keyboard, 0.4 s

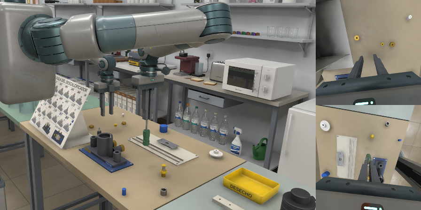R -26 377 1115, 0 100 0, -74 0 -68, 7. L -242 488 1470, 0 100 0, 73 0 68, 39. Base. Camera 590, 1 28 96, 100 -5 0

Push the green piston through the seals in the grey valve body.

R> a82 r40 w22 x7
